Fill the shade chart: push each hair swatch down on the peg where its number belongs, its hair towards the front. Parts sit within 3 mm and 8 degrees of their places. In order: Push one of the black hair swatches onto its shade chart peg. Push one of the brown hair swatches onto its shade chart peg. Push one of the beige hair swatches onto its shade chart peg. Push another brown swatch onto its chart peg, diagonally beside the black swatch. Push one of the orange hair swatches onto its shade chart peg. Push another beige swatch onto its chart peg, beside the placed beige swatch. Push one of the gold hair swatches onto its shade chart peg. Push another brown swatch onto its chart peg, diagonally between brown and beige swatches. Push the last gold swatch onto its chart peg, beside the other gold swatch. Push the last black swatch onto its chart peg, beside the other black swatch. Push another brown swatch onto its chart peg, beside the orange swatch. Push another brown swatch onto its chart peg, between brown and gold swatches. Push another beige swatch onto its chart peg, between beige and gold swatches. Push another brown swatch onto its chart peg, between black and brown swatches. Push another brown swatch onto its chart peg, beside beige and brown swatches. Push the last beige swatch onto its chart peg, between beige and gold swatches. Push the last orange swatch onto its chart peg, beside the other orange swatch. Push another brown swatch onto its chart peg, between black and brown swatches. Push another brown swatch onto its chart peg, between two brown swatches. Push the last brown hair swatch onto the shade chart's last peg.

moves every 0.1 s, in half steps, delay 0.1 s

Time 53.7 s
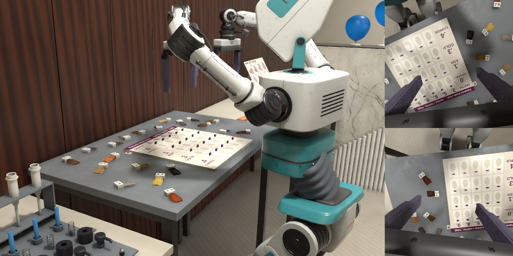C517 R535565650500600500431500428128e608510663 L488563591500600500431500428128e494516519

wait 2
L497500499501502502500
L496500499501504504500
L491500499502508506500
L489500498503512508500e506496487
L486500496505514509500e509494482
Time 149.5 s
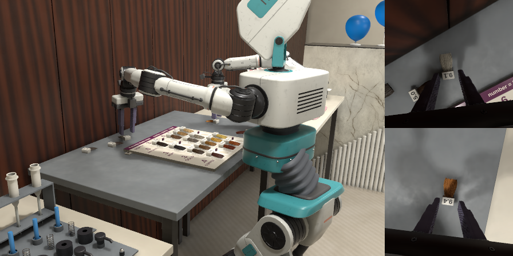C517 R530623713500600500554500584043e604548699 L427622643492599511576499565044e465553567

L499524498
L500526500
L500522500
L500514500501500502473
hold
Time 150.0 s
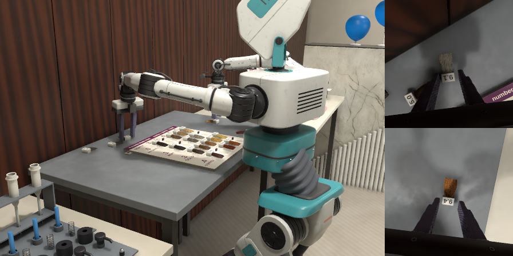C517 R530623713500600500554500584043e604548699 L427628643492599511576499565044e464556567

L500502500500500500500
hold
hold
hold
L500498500
L500480500
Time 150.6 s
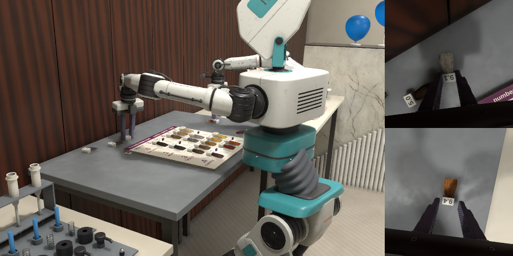C517 R530623713500600500554500584043e604548699 L427629643491599511576500565030e464556567

L502460499500502500500
L509454501500510500500
L520456503500520500500
L541466507498540501500
L560476513500560500500
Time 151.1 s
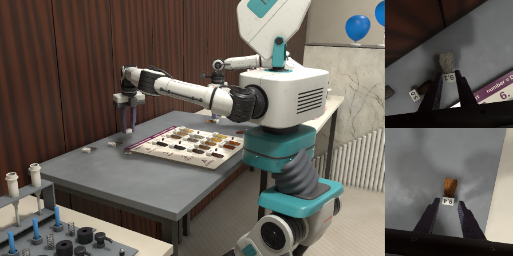C517 R530623713500600500554500584043e604548699 L429620643492599512581500558030e464552566

L573486515499572498500e500488489
L579490515499578498500
L582496516499580498500
L582500516499580498500
L580502516500580500500
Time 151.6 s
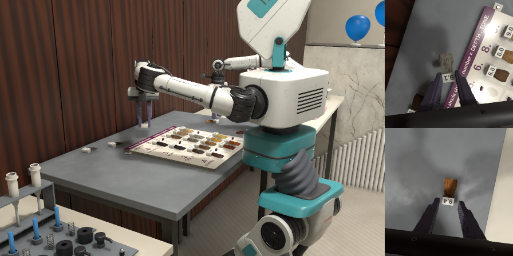C517 R530623713500600500554500584043e604548699 L449616647501599514600500494030e464549564

L579500515500580500500
L581500514499580498500
L580500516499580498500
L580500516500580500500
L579500515500580500500e517498536
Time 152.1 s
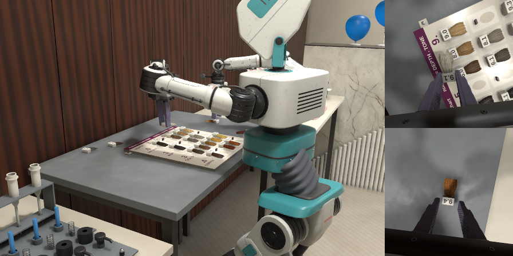C517 R530623713500600500554500584043e604548699 L471616651510599509567500426030e466551570

L579502515500580500500
L579504515500580500500
L579510515499580498500
L577514515499578498500
L568516512500568500500
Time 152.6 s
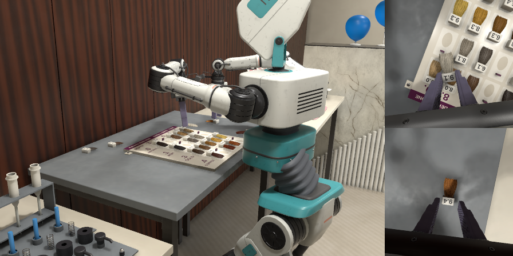C517 R530623713500600500554500584043e604548699 L493617656514599499496500400030e472552582

L553516511502554499500
L534514507502536499500
L520510503500520500500
L511506500500510500500
L503502501
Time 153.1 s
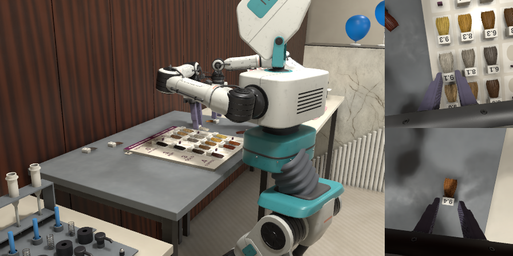C517 R530623713500600500554500584043e604548699 L507621658512599494453500412030e477555590

hold
hold
R499506498 L497506499500500500500
R499514498 L497512497
R499520498 L497516499
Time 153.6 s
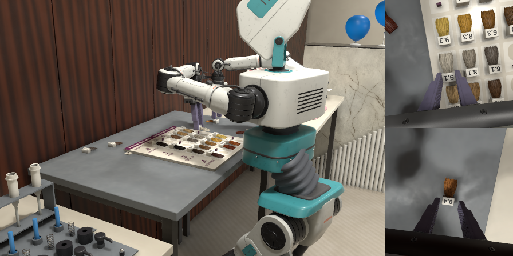C517 R530623713500600500554501584043e604548699 L507621658512599493451500413030e477555591

R500522500 L500516500
R500520500 L500518500
R500516500 L500520500
R500512500 L498526501
R499508503 L498530501
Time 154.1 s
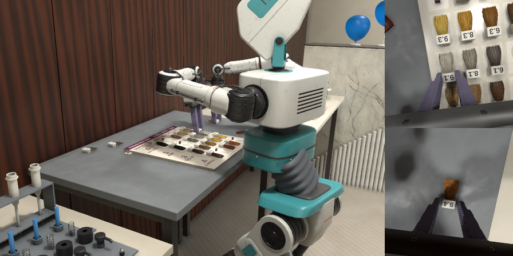C517 R530628713500600500554500584043e604550700 L507625658512599494451500413030e477557590

R499504503
hold
L500510500
L500500500
L500498500
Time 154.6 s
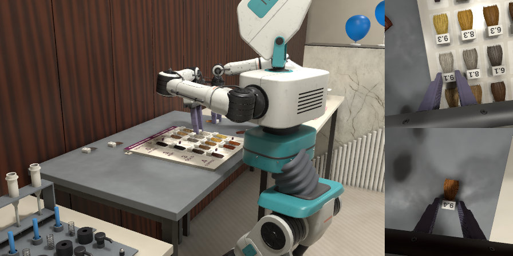C517 R530629713500600500554500584043e603551700 L507626658513599494451501413030e477558590

hold
hold
hold
R500500500502500499473 L500498500500502500514
hold
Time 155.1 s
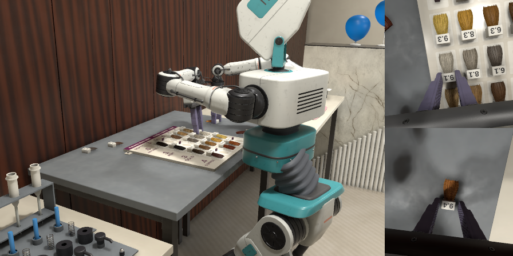C517 R530629713500600500554500584043e604551700 L507626658513599494451501413030e477558590

hold
hold
hold
R500502500
R500498500 L500496500
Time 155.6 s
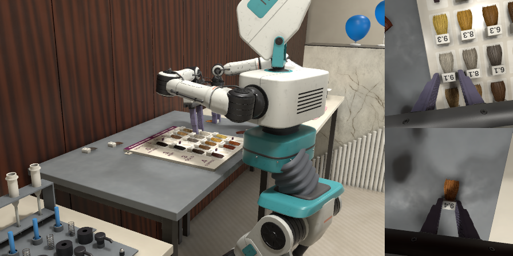C517 R530629713500600501554500584029e603551700 L507626658513599494451501413044e477558590

R500480500 L500480500
R499460498 L497464499500498500500
R501454491500490500500 L487462494501494502500e497474491
R504456482500478500500 L472470487501488502500e488474479
R506466464499458498500e511478496 L446476474501478502500
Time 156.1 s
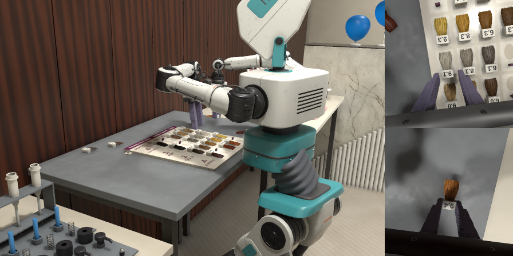C517 R530621712500600501549500587029e604548699 L505619657512599494453500411044e476554589

R509474448499438498500e512480498 L423482461501466502500
R510484439499426498500e515490501 L408488454503460501500
R511492435498420501500e513496502 L402494450503458501500
R512498432497418499500 L399498448501456504500
R512498430497416499500 L397500449501456504500
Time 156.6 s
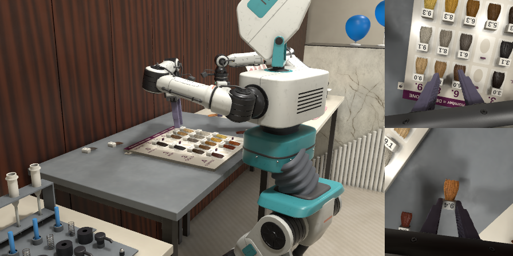C517 R533616696500600501486499599029e608544699 L481615645511599500487502401044e467551572

R512500430500416500500 L397500449501456504500
R512502432500418500500 L397500449501456504500
R512502432497418499500 L397500449499456504500
R512500432497416499500e493498498 L397500449499456504500
R512500432499416498500e488494496 L397500449500456506500
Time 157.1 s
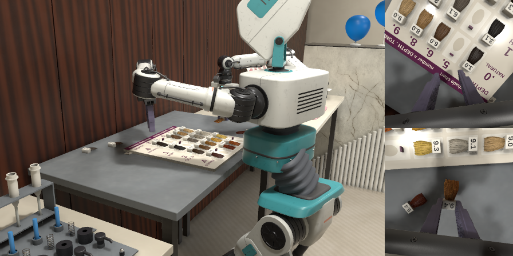C517 R537616677500600500419500559029e609545699 L453615631507600505529503404044e461552555

R512500432500418500500e486498496 L399500448500456506500
R512500432499418498500 L400500450499456504500
R512500432497416499500 L398500451499456504500
R512504432497416499500 L397504449498456505500
R512506432500418500500 L397508449498456505500
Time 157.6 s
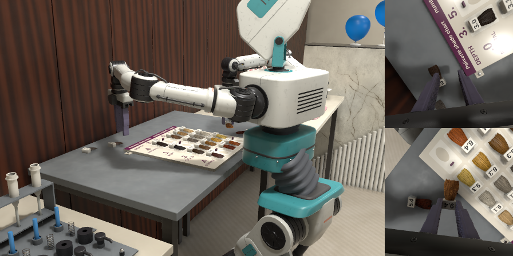C517 R540616658500600500402500482029e604544698 L424615617500600507566505425044e460553546

R512510432500418500500e467502490 L397514449498456505500
R510514433499420498500e465504491 L400518450498456505500
R509516442497430499500e467508490 L413522458498462505500
R508518455498444501500 L432524469498472505500
R506516470498462501500 L453520481499482504500
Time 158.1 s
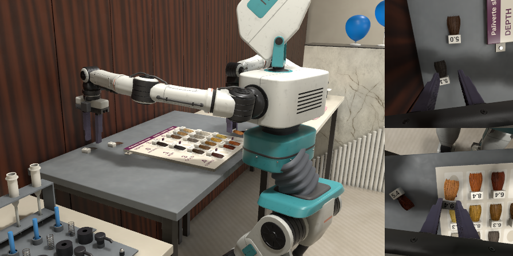C517 R543619641500600500439500421029e595546696 L399620603496600504590506457044e460556553

R504512482500478500500 L471514491499488503500
L487506498
R499502498500498500500 L496502501
R500500500
hold
L500502500
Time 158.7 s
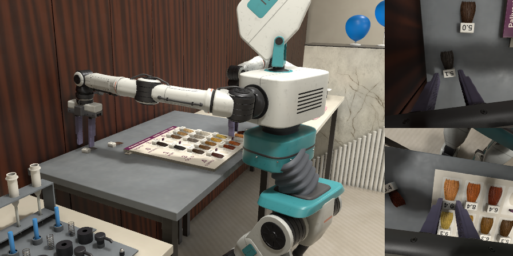C517 R544622637500600500452500412029e592548695 L393622601494600502593506464044e462559560

R498504501 L500506500
R496510499500502500500 L501512502
R496514499 L501518502
R498516501 L501522502
R500516500 L500520500
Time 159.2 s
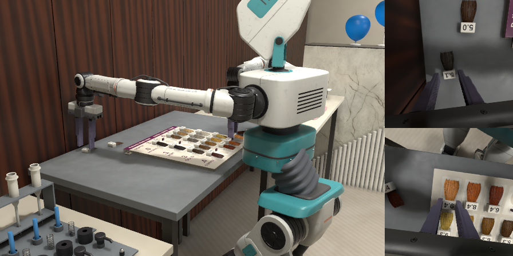C517 R543623637500600500451500413029e591549695 L393625601494600502593507463044e461560560

R500518500 L500518500
R500524500 L500512500
R500526500 L501508502
hold
hold
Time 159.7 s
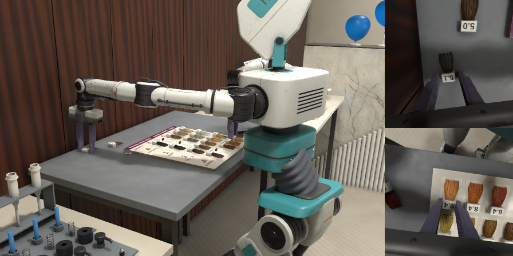C517 R543626638500600501451500413029e591550695 L393628601494600503593507463044e461562559

R502508499 L498502501
R502500499
R502498499
L500498500501500502500
hold
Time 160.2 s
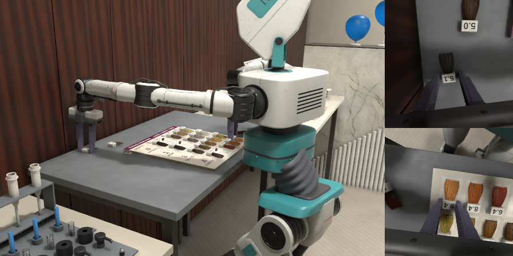C517 R543626638500600500451500413029e591550695 L393629601494600502593507463044e461562559

hold
R502498499500500500514 L500500500500500500473
hold
hold
hold
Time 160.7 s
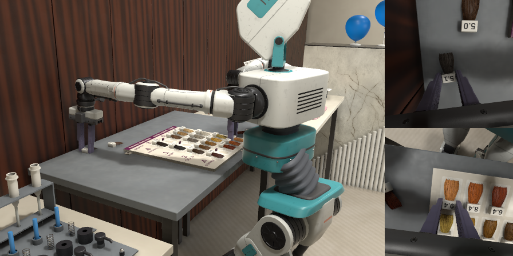C517 R543626638500600500451500413029e591550695 L393629601493600503593507463030e461562558

hold
hold
R498496501 L500496500
R498480501 L500480500
R500466500500502500500 L502462499
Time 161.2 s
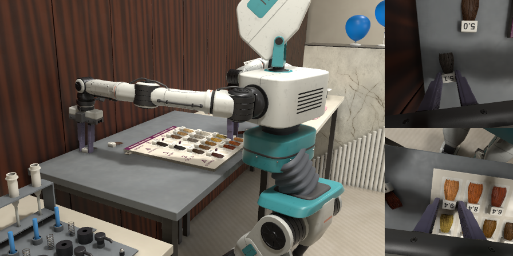C517 R543625638500600500451500413043e591550695 L393628601493600503593507463030e461561558

R503468503500510500500 L516454503500508500500
R506476511499522498500 L532456506499516498500
R510482518497540499500 L557466512499530498500
R517486524497554499500e532484508 L578476517499542498500e498476433
R523490528497568497500e541484509 L598484521499550498500
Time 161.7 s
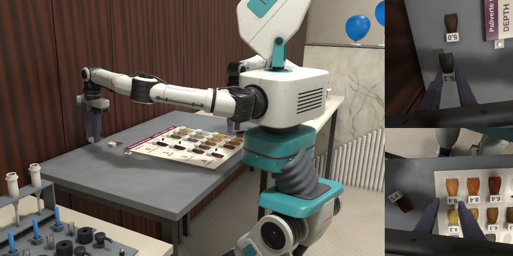C517 R545618640500600499432500427043e595546696 L403618603494600503585507448030e460556550

R522494533497580497500e547492513 L612490524499558496500
R523498536497584497500e554496515 L620496528499562496500
R525500536496584499500e559494511 L624500526499564496500
R525500536496586499500 L624500526499564496500
R525500536496586499500 L622500527499564496500
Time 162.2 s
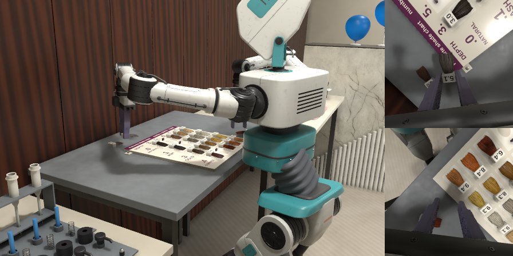C517 R552617650500600495400499495043e609544699 L434616610496600505544506410030e460553536

R525500536496586499500 L622504527499564496500
R523500536496586501500 L622506527499564498500
R520502538497584503500e561502500 L623508529497564499500
R518504540497584503500e558502497 L623512529497564499500
R516508545497586503500e556506495 L608516524499556498500
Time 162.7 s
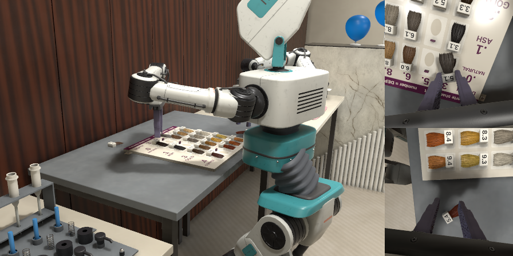C517 R558617660493600493429500570043e627545701 L468617618500600504484504401030e460552539

R513512544497586503500 L587518518499546498500
R518516534499576503500 L562516512499532498500
R524518521501562502500 L537512510499520498500e502494518
R522516509501544502500 L519508506499510498500e502494512
R516512503501528502500 Le500502506
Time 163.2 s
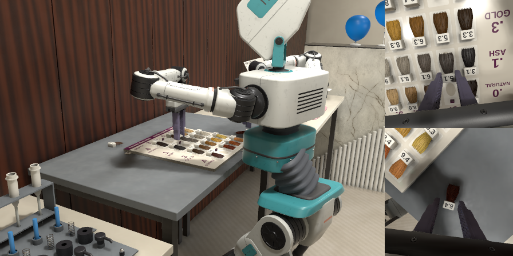C517 R563621669487599499491500600043e640548700 L486621622501600503452503412030e461552548

R509508501500514500500
hold
hold
R501506504 L500506500504500499500
R502514506 L500512500508500497500
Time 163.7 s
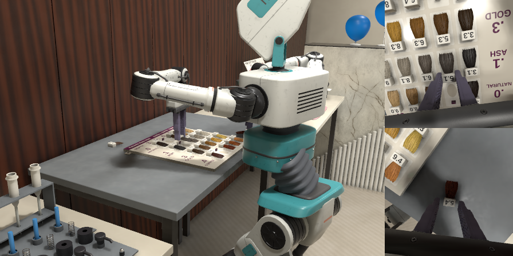C517 R565622669486599500500500600043e643549699 L486621622502600503452503413030e461552549

R501518502 L500514500
R500520500 L500516500502500499500
R500520500 L500518500
R500518500 L500518500
R500512500 L500524500
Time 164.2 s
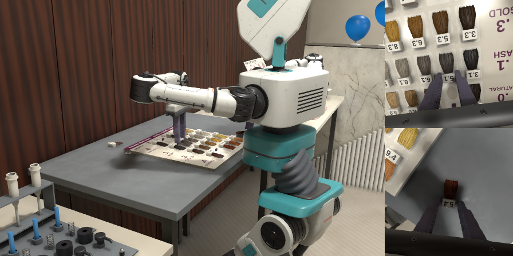C517 R565627670486599500500500600043e643551700 L487625622503600507452508413030e460554546

R500508500 L500526500
L499524498
L499518498
L499510498
L499500498
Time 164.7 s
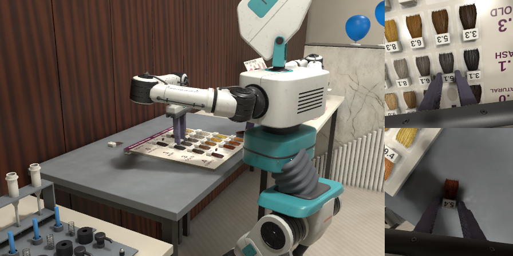C517 R565629670486599500500500600043e642552700 L487626622503600507452507413030e460555547

L500498500
hold
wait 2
R500500500500500500473 L500498500500500500513
hold
hold
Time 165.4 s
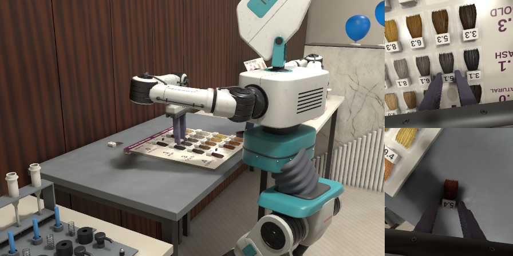C517 R565629670486599500500500600043e643552700 L487626622503600507452507413030e460555547

hold
hold
hold
R500490500 L499490498
R500470500 L500472500
R493458498500494500500 L494464500500496500500
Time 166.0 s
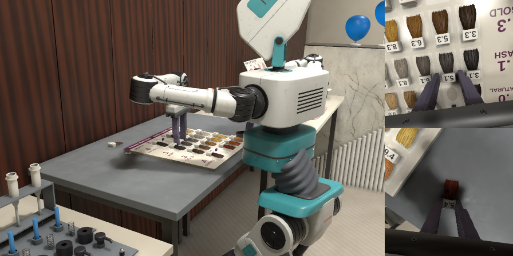C517 R565628670486599500500500600029e643552700 L486625622503600507452507413043e460555546

R479456495500486500500 L481470500500488500500
R464462483500468500500e460470501 L457478498498474501500
R449470465500446500500 L429484497498458501500e502490487
R450480443500428500500 L409486496498446501500e501492485
R463488420500418500500 L399492495498438501500e500494489
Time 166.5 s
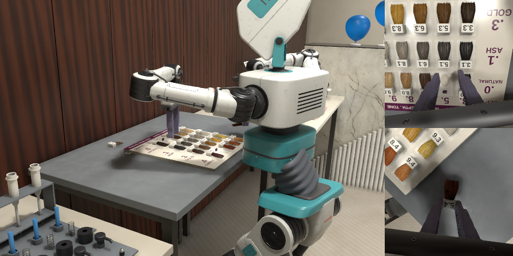C517 R558617666487599497475500597029e634545700 L477617622502600506470506405043e460552544

R472496408499416503500 L394498495496434501500
R470500409498416501500 L392498495496434501500
R463500413498414501500 L391502498498434501500
R456500418498414501500 L391504498498434501500
R453500421498414501500 L392508495497434499500
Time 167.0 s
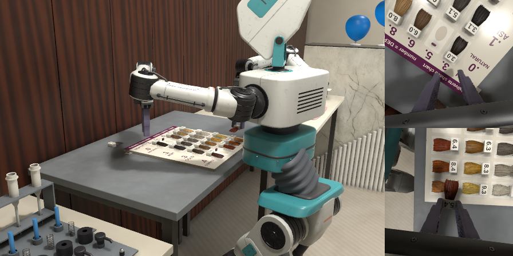C517 R548616642494599489413500549029e609542699 L448616620499600503531503405043e460552544

R454500423500414500500e396504462 L393516497497436499500
R454502423500414500500e399506455 L402520498498442501500
R454504423498414501500e400514444 L418522497498450501500
R452506424498414501500 L441520500499462503500
R452512424499416503500 L462518501499478503500
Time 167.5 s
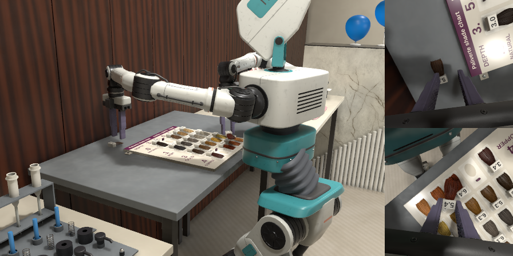C517 R535616620505599487405501468029e579545687 L421620619501600500578500438043e461555556

R458516430499422503500 L479510501501490502500
R465518442501434502500 L492504501501496502500
R473516459501452502500
R484512474499470503500 L501500502
R491508486498484501500
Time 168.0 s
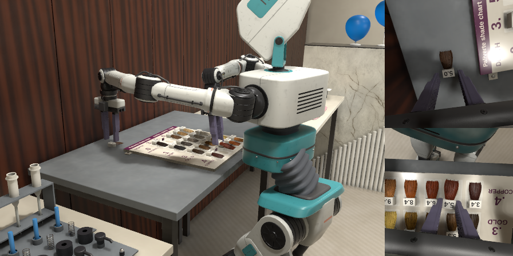C517 R525620603512599493445501416029e560551669 L415623619500600500585500448043e462556560

hold
hold
hold
R499506503 L501506502
R497512503501502502500 L501514502
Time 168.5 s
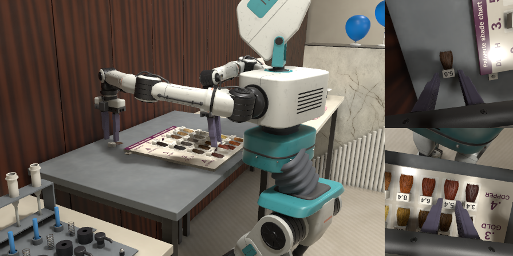C517 R524621601512599493451500413029e558552667 L415623619500600500585500447043e462556560

R499514503 L501520502
R500516500 L500520500
R500518500 L500520500
R500520500 L500518500
R500526500 L500514500
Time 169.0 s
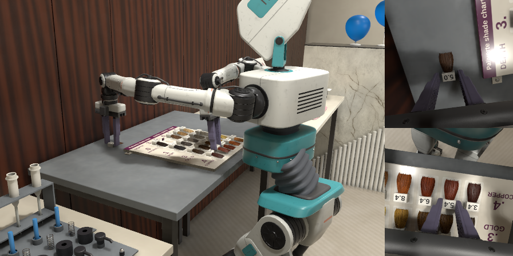C517 R523624601511599493451500413029e558553668 L415628619500600500585500447043e461559560

R500530500 L498508501
L498504501
hold
R500510500
R502502499
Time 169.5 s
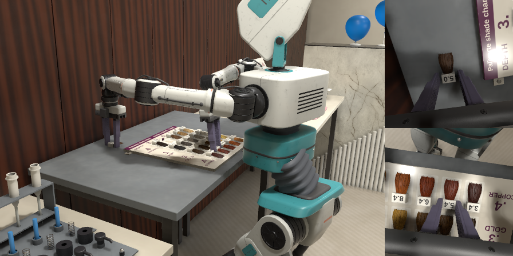C517 R523626601512599493451500413029e558554668 L415629619500600500585500447043e461559560

R502498499
hold
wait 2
R502498499500500500514 L500500500500500500473
hold
hold
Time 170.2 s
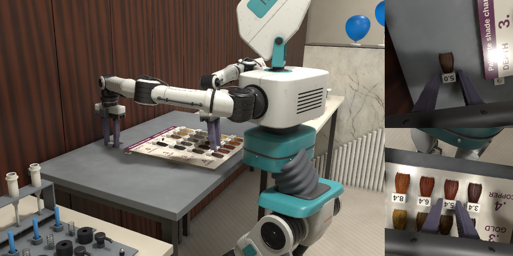C517 R523626601511599493451500413029e558554668 L415629619500600500585500447043e461559560

hold
hold
hold
R498498501 L500498500
R498482501 L502480499
R501464502 L503460501500502500500
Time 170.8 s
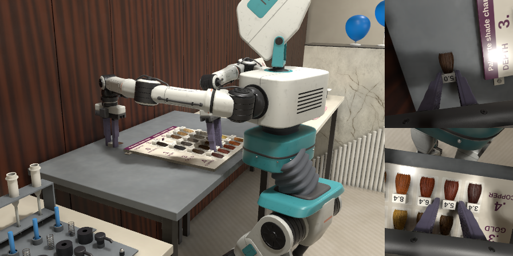C517 R523625601512599493451500413043e558554668 L415629619500600500585500447030e461559560

R508464512502502499500 L511454502500510500500
R518474528503506501500 L525458506500522500500
R533480552501514502500e543478549 L549466513499540498500
R547482575501520504500 L572476517499558498500
R560488591503524503500 L588486520500570500500e498482475
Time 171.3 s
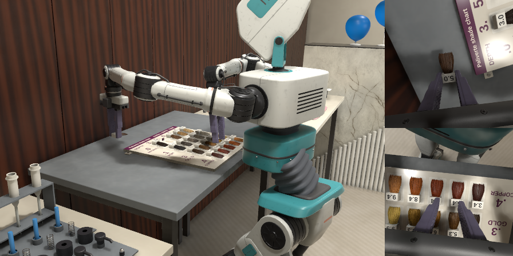C517 R527617608510599494446500416043e564549674 L421619621500600500574500433030e461554557

R564492598503528503500 L595492522499578498500
R565494600503528503500 L595498522499580498500
R564490598503526501500 L595504524499578498500
R562482599504526501500 L595510522499578498500
R562472599507526502500e619488537 L593514523499578498500
